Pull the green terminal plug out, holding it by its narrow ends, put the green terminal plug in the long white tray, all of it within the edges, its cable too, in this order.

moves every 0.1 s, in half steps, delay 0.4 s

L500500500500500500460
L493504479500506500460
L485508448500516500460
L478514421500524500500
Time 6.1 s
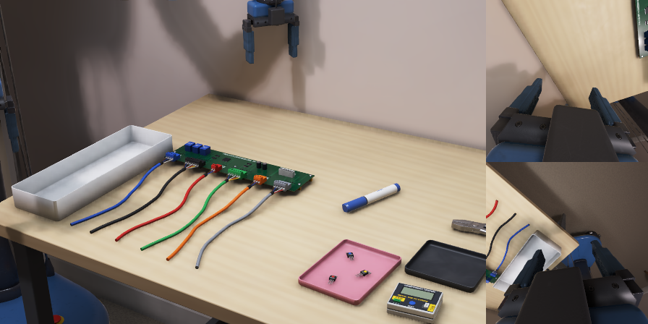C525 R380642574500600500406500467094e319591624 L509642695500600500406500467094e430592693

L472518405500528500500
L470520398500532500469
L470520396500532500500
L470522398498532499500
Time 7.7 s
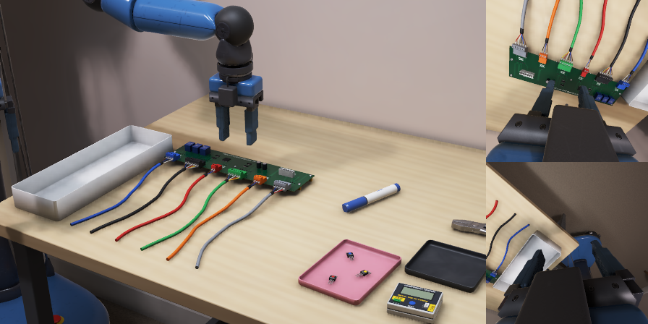C525 R380642574500600500406500467094e319591624 L489662621500600501411499545049e423591665

L500532500
L499520502
hold
hold
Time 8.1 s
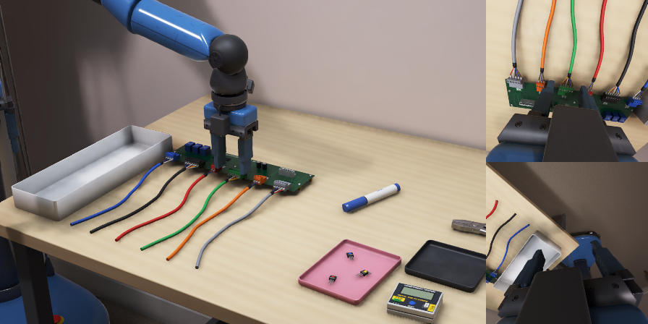C525 R380642573500600500406500467094e319591624 L487672612500600500417500555049e427586658

hold
L500498500500500500467
L500500500
L499500498
hold
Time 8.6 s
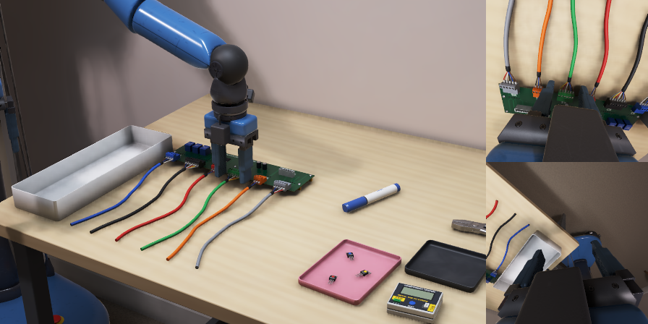C525 R380642574500600500406500467094e319591624 L487676613500600500417500555049e429584656

hold
hold
hold
hold
hold
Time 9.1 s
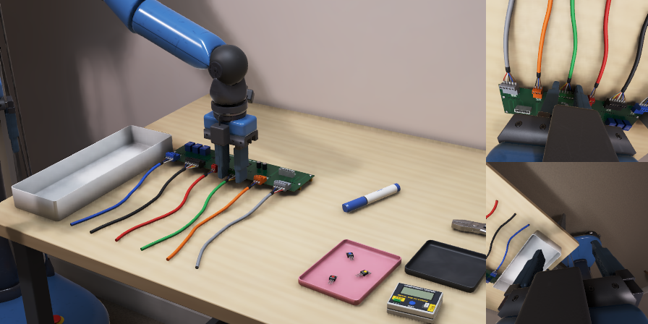C525 R380642574500600500406500467094e319591624 L487676612500600500417500555030e429584656

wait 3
L497498495
L494498490
L492498485
L488498482
L484498477
L481496472
L478496467
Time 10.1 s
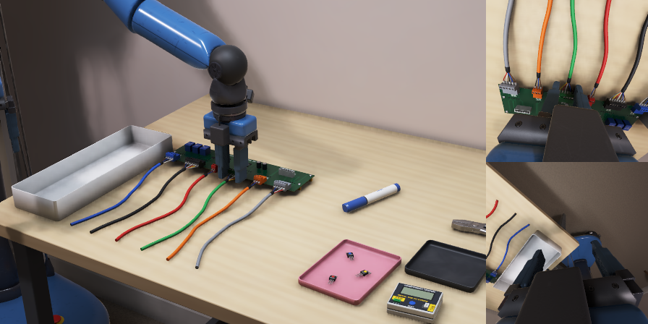C525 R381642574500600500406500467094e319591624 L487676612500600500417500555030e429584656

L478494467
L484482483495500503500
R503498503 L490464491490500508500
R504496507 L498446499484500512500
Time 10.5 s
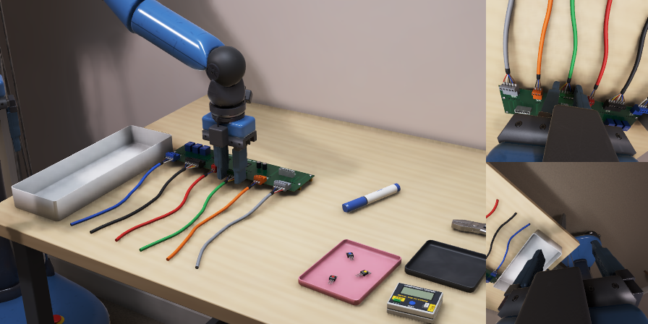C525 R381641574500600500406500467094e319591624 L486676611501600501416500555030e428583655

R504498507 L499434502479500515500
L498430499477500516500
L495430495476500518500
L494436492479500515500
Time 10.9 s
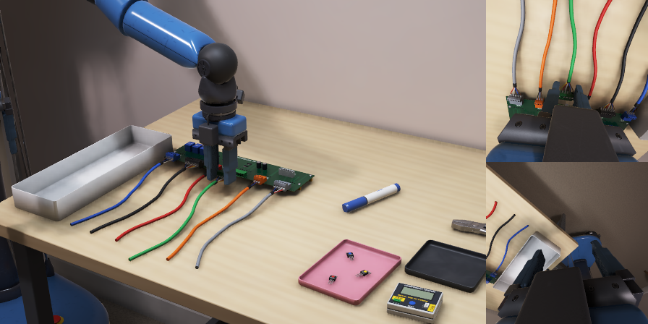C525 R380642573500600500406500467094e318591624 L481672604498600496417500556030e425586655

L497448495482500512500
L498470499490502508500
hold
hold
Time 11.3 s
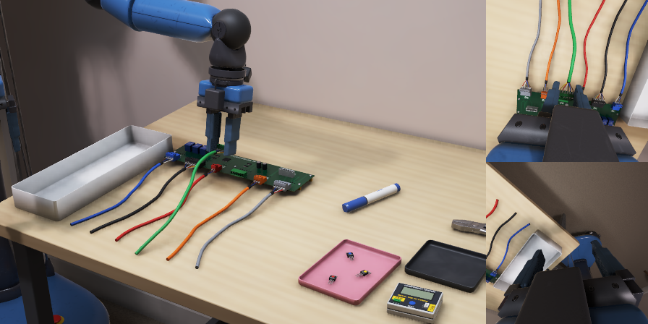C525 R381642574500600500406500467094e319591624 L482657605487597479417500555030e424589662

hold
hold
hold
hold
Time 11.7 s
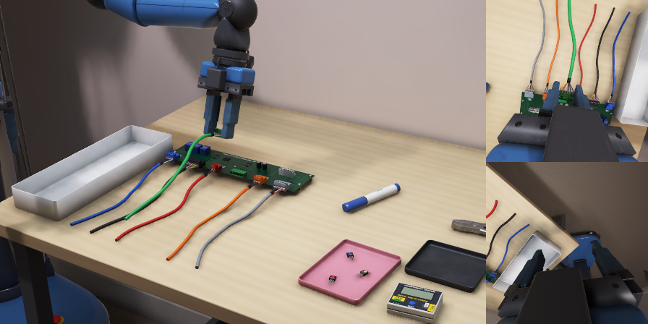C525 R380642574500600500406500467094e319591624 L481649604481594472417500556030e425590664

hold
hold
hold
hold
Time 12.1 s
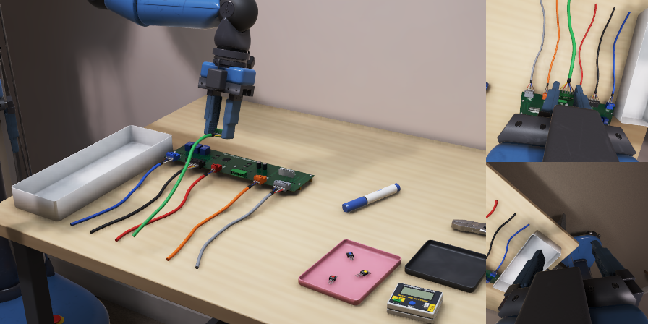C525 R380642574500600500406500467094e319591624 L481650604481594472417500556030e425590664

hold
hold
hold
hold
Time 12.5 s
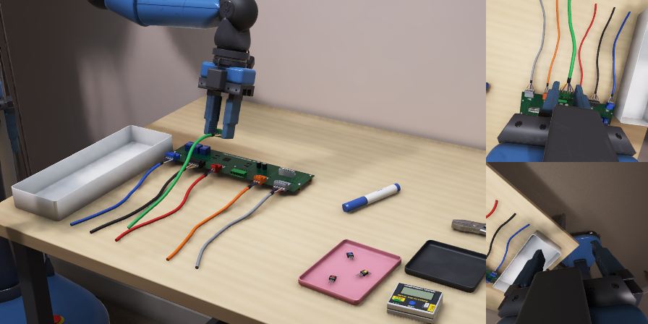C525 R380642574500600500406500467094e319591624 L481650604481594472417500556030e425590664

hold
hold
hold
hold
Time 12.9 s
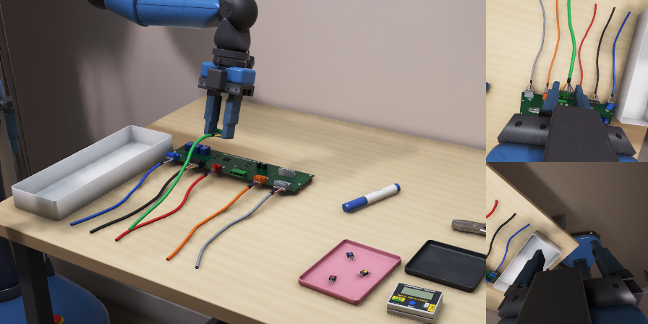C525 R380642574500600500406500467094e319591624 L481650604481594472417500556030e425590664

hold
hold
hold
hold
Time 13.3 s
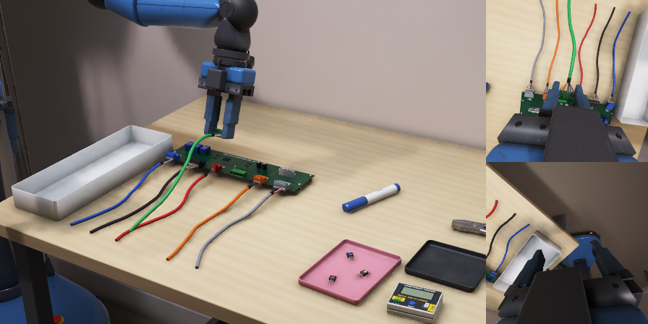C525 R380642574500600500406500467094e319591624 L481650604481594472417500556030e425590664

L477494523
L454490547
L436488566499502502500
L428484574499504502500
L425484579
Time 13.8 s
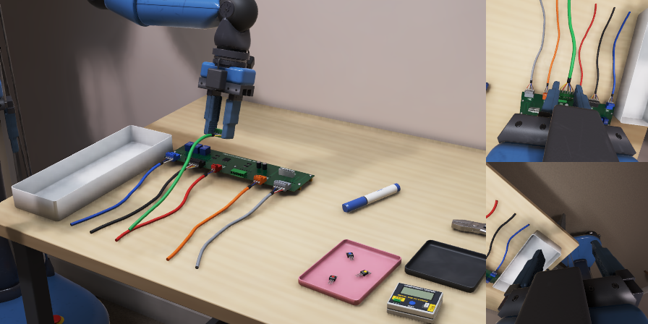C525 R380642574500600500406500467094e319591624 L481650604481594472417500556030e425590664

L425484579499504502500
L426486575
L426488575502504501500
L425492577502504501500
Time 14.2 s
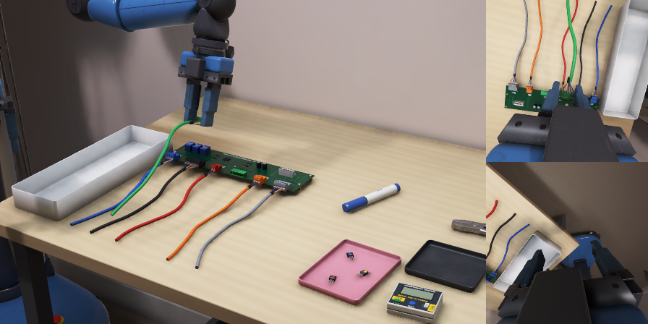C525 R380642574500600500406500467094e319591624 L469647616481594471418501557030e411599674

L427502577
L433530569501502502500
L443558557504502499500
L465578538513502489500
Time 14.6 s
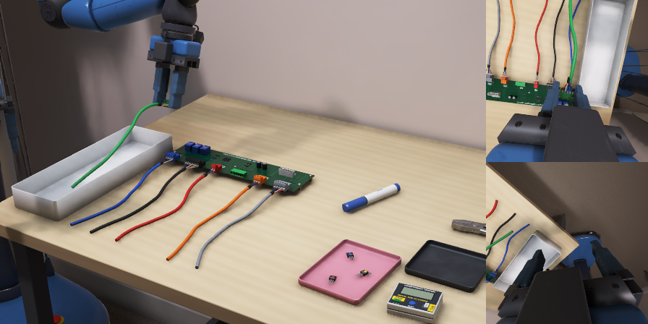C525 R380642574500600500406500467094e319591624 L452644633481594472419501558030e394605685

L484586521524500482500
L495582509526500480500
L498574506524500480500
L501562502521500483500
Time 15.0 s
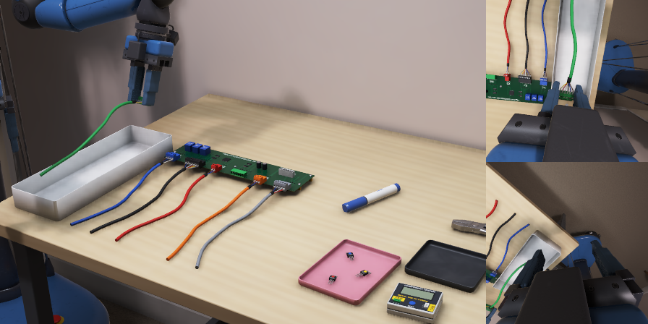C525 R380642574500600500406500467094e319591624 L438650648480594473420500560030e377607694

L501550502516500488500
L499536502508500492500
L499526502
L500514500502500499500
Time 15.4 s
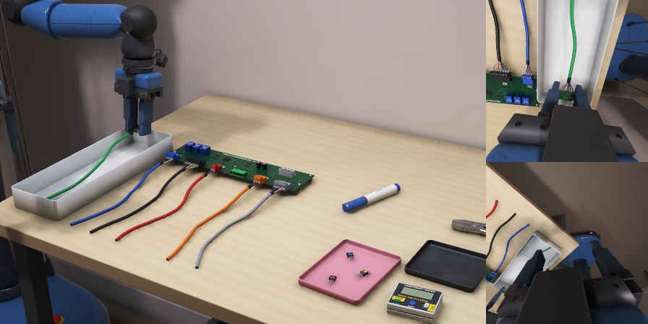C525 R380642574500600500406500467094e319591624 L436668651493599491420500560030e372606698

hold
hold
hold
L499498502500500500515
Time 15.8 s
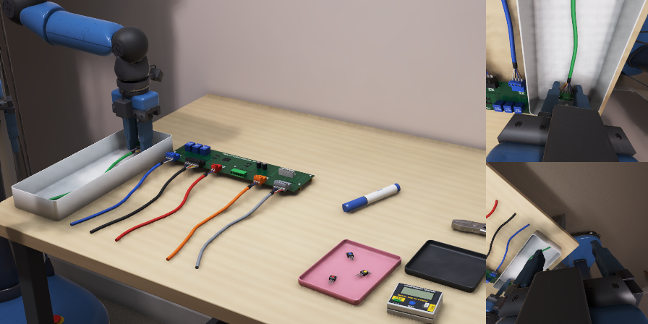C525 R380642574500600500406500467094e319591624 L436677651500600499420500560030e373606698

hold
hold
hold
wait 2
L500488500
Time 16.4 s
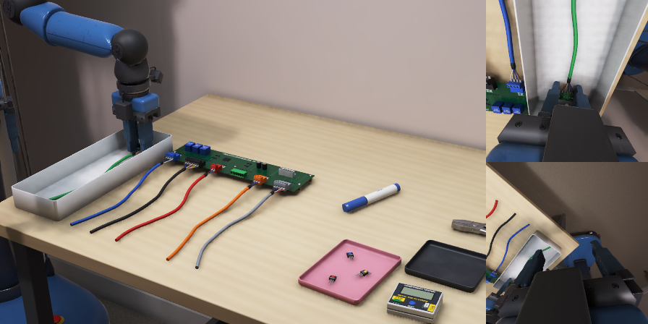C525 R380642574500600500406500467094e319591624 L436677651500600500420500560030e373606698

L500466500
L500442500
L498426499
L498420499
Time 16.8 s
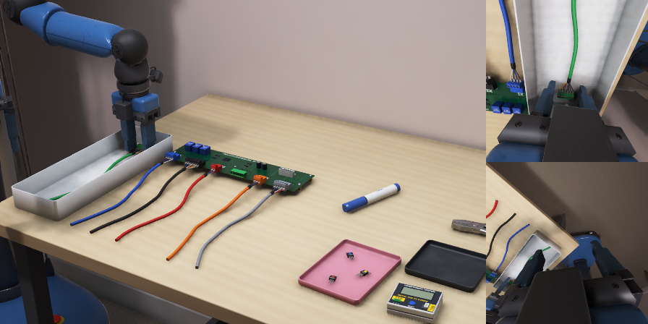C525 R380642574500600500406500467094e319591624 L436677651500600500420500560045e373606698

L500418500
L500424500
L500438500
L500460500
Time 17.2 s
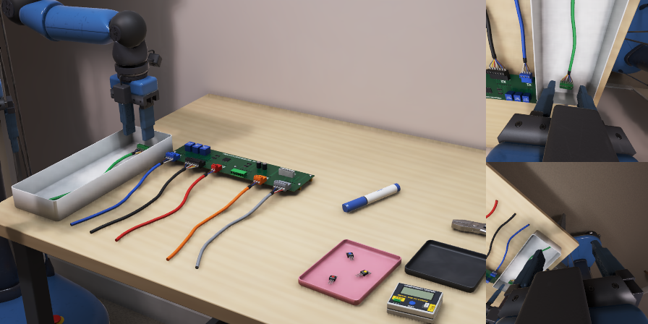C525 R380642574500600500406500467094e319591624 L436666651500600500420500560045e372606699

L500482500
hold
hold
hold
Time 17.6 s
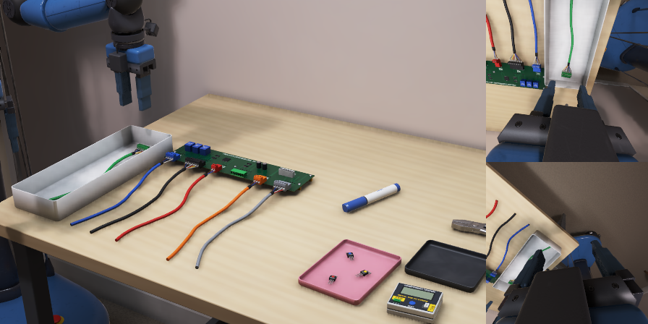C525 R380642574500600500406500467094e319591624 L436650651500600500420500560045e373606698

hold
hold
hold
hold
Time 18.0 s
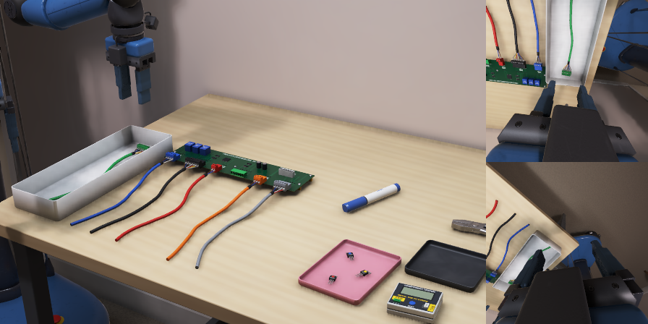C525 R380642574500600500406500467094e319591624 L436647651500600500420500560045e374606698

hold
hold
hold
hold
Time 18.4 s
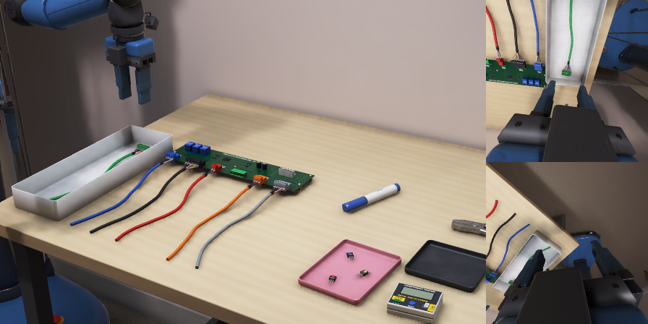C525 R380642574500600500406500467094e319591624 L436647651500600500420500560045e374606698

hold
hold
hold
hold
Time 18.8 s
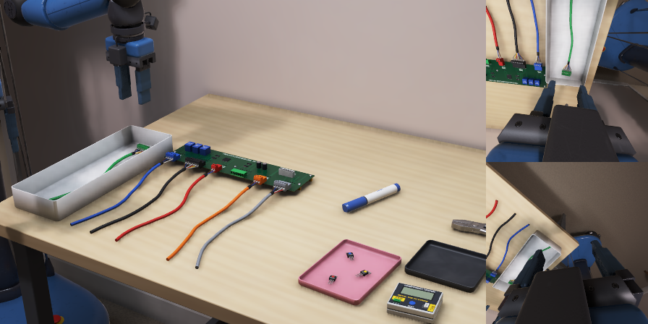C525 R380642574500600500406500467094e319591624 L436648651500600500420500560045e374606698

done
